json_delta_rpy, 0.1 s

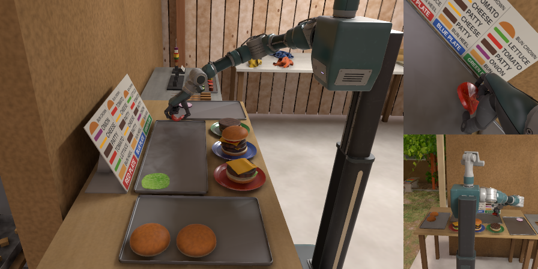R 618 -321 45, -1 -1 -100, 96 26 -1, 35, tips 15 11 111, 16 80 109, 6 44 71, -10 41 63, -21 40 57. Base. Camera 517 1080 639, -1 -90 -43, -100 0 2

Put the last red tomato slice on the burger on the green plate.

{"arm": {"grip": 0.34}}
